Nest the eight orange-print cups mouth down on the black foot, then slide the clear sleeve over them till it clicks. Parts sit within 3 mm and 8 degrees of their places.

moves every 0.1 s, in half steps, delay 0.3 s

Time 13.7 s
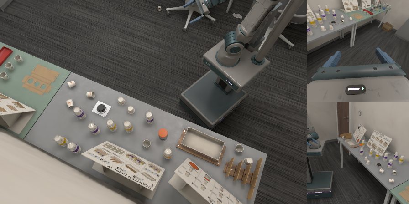C566 R541778525413547484469476592110e639698483

hold
B505500497
B516500488
B532499476
B546498465
B555498459
R498500500 B558498458
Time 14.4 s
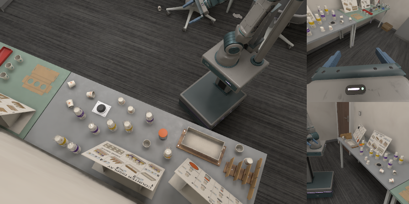C566 R538778524413547486472476593110e635698478

R500500502 B555498459
B548498464
B536499474
B520499487
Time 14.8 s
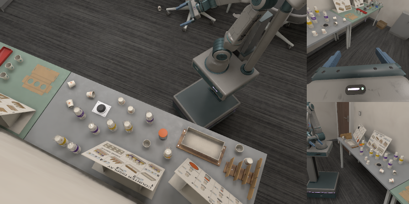C566 R526778520412547496482476595110e620698466

R502500500
hold
hold
hold
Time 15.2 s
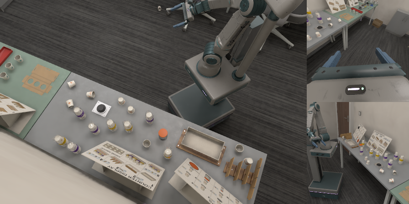C566 R518778519412547502489475596110e606698457

R500500500
hold
hold
hold
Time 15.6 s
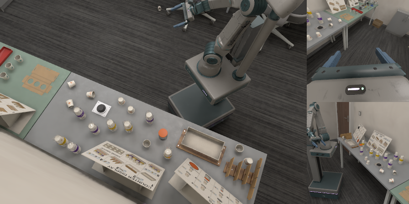C566 R518778519412547501488476596110e606698457

R498500500
R490500499500498498500
R474500497502496496500
R454500494503494494500
R435502490503490494500e444486515
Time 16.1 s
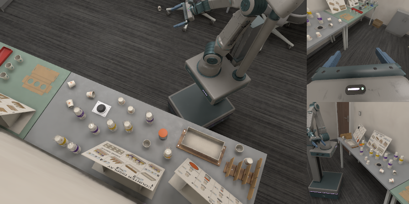C566 R518778519412547501488476596110e606698457

R416504481503486492500e423486517
R397508469503484490500e411486517
R381512453503480490500e404490514
R367522433503478490500
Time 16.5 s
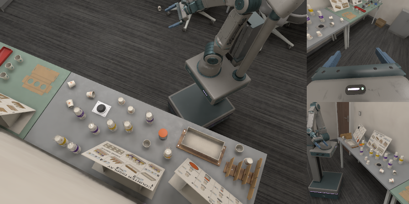C566 R505778516415552496480474595110e594696461

R358532412501476490500
R357542388499474492500
R361554366497472492500
R372564347493472491500e379526481
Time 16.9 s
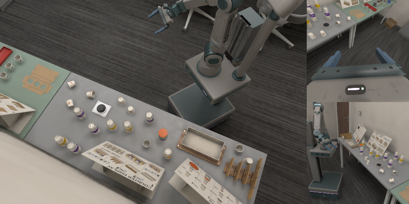C566 R481782506420558486466475590110e579695463

R388570333491474491500e386532476
R407574327489474493500e395538469
R427576326487476492500e404542464
R446574334487480490500e416542463
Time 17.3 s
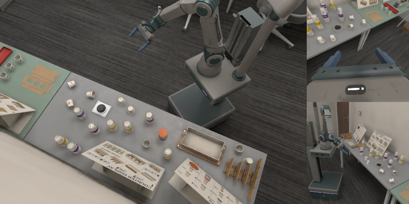C566 R450795473430563466445482581110e547700459

R464566348487484490500
R480558367489486493500
R491548392491488493500
R497534423493492495500
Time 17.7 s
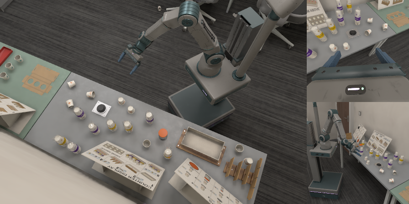C566 R437811438441563451432493573110e529708451

R498520453494496497500
R500508480
hold
hold
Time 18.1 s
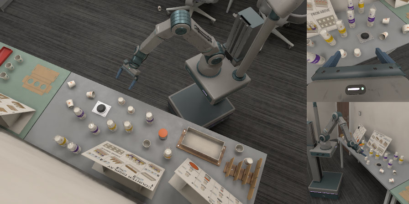C566 R436818421446563444427499569110e523713447

hold
R497522496500506500473
R493546489500512498460
R490574481500520498475
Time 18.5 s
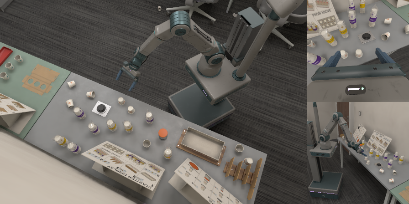C566 R436819420446563443427500569110e522714446

R489590478502524500500
R491592479502524500500
R492578483500522500500
R495554489500518500500
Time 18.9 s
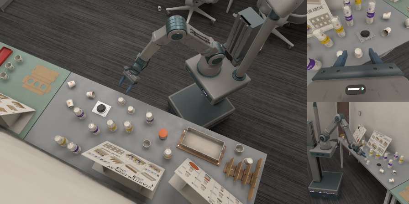C566 R434830417441563449435501576067e517718443

R497536494502512500500
R498518498
hold
hold
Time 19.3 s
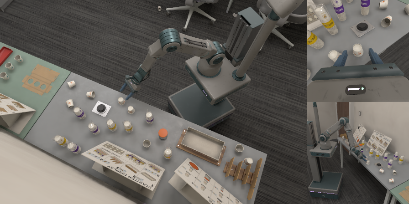C566 R432844414435563458446500584067e510728433

hold
hold
hold
R491510493
R482522486
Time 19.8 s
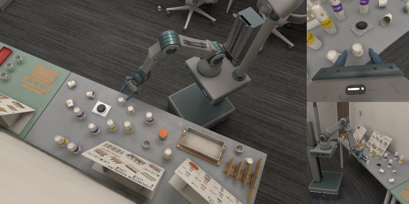C566 R432846414434563459447500585067e509730431

R476530481
R474530481
R474530483
R478528485500500500489
R481522490
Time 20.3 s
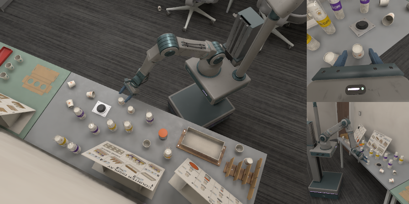C566 R429850411435564459447500585067e506734429

R487514494500500500482
R494508499
hold
R502502502
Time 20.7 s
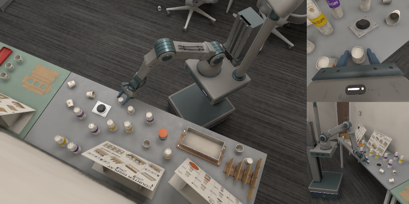C566 R424855408435563459447500585056e503740427

hold
hold
R502484500
R500464500
R496452500
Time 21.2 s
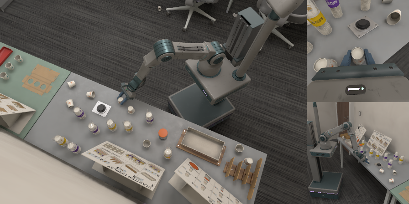C566 R423856408434563459447500585039e502741427

R492456501
R474468499
R456478497
R444488493500498500500
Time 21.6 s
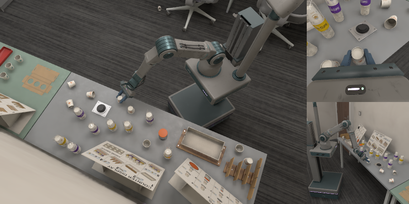C566 R423849408434563459447500585039e505737428

R444492495
R456494497498498502500
R472494501
R486496500
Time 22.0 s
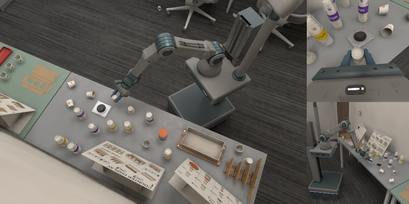C566 R412845407435564459446500584039e503737433

hold
hold
hold
R485502490
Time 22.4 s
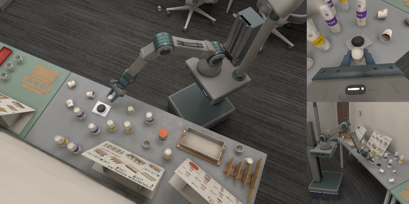C566 R408844407435563458446500584039e501738435

R465502477
R444504463
R433504455500500498500
R433506457
R442510465
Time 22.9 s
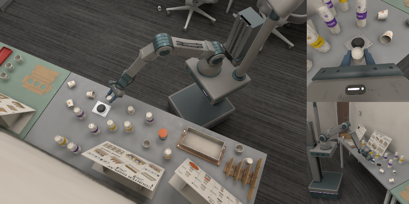C566 R404844404435563458446500584039e499743435

R461520477
R477526487
R490528497
R496524498500500500529
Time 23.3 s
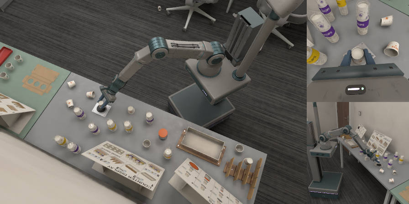C566 R391846396435564458446500584039e493753438

hold
R500504500
hold
hold
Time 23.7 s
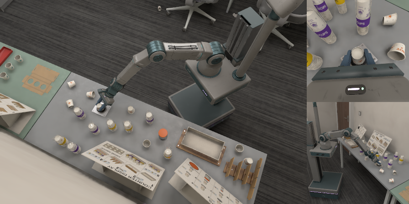C566 R389852395435564458446500584057e491758437

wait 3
R500500498
hold
R502500498
hold
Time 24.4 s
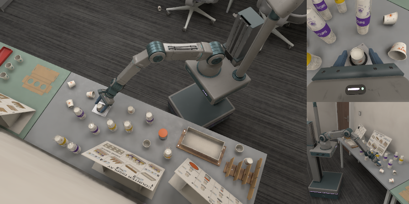C566 R389852395435564458446500584068e491758437

hold
R511484507
R526466515
R543448524500498502500
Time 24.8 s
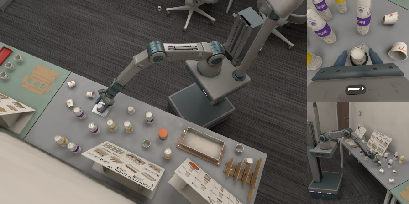C566 R389852394435564458446500584068e491758437

R560448524500494500500
R581460514500488498500
R602476505502480498500
R624490495502474498500
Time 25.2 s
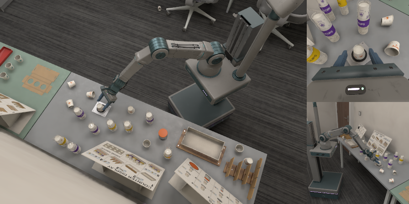C566 R395844398435563457445500584068e495749436

R634498494500472498500
R631508496500470498500
R621516499500472498500
R603524501500476498500
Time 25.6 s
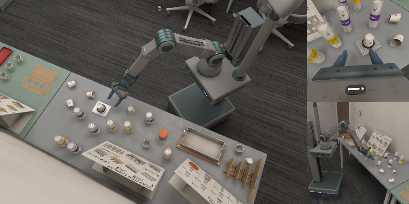C566 R421840398444564448432500573068e506731437

R582526502500480498500
R556522501500486498500
R534514500500492500500
R518508498500494500500
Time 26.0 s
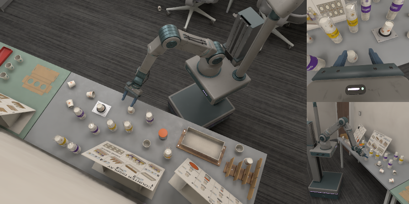C566 R441843398453564440421500562068e509727438

hold
hold
R500500502
R500502500
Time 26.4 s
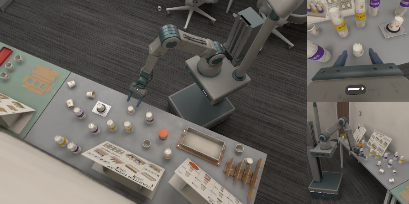C566 R448846398456565437418500557068e509728438

R495512491
R488522482
R485530476
R483530474
R483530474
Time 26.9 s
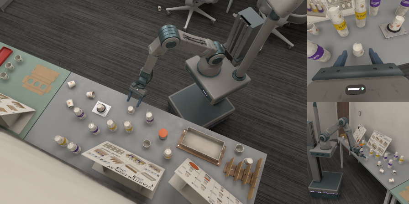C566 R447847398457565437418500557068e508729437

R485528476500502500489
R488522482
R491516489500500500482
R497508496
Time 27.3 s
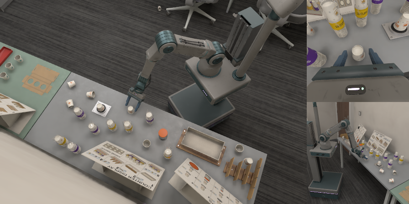C566 R443854392457565437418500557062e503736433

hold
hold
hold
hold
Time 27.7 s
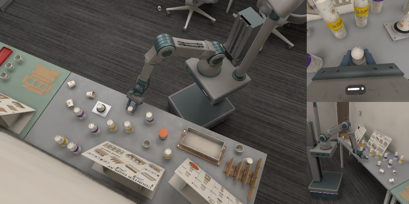C566 R442856390457564437418500557040e502738432

hold
R502480502
R498458502
R483444506500506500500
R462448511500512500500
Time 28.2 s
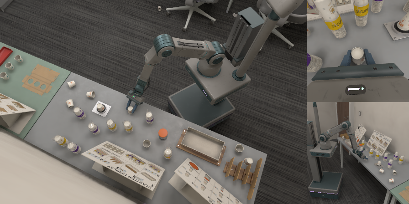C566 R442856390457565437418500557039e503737432

R433456522500520500500
R409464533502526500500
R394468541500532500500
R394470545500532500500
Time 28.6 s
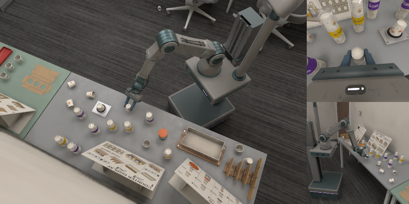C566 R438847391454565439420500560039e506732434

R406474543500530500500
R425478535500524500500
R449486524500516500500
R468490516500510502500
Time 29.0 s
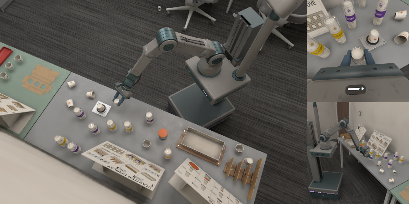C566 R418840399443565450434500576039e505732438

R485494508500506502500
R496498501
hold
hold
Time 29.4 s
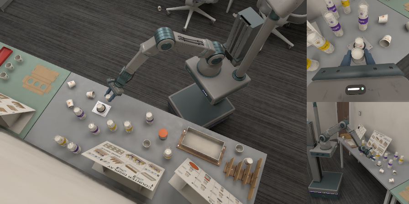C566 R406836405437565458445501583039e503734440

R485500490
R466498478
R450500468
R442498463
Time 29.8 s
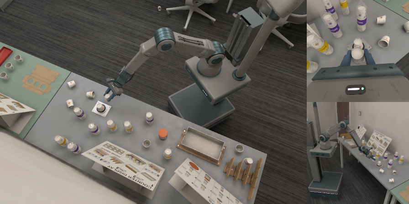C566 R405836405436564458446500584039e503735439

R444502465
R453506472500500500500
R468518482
R481526488
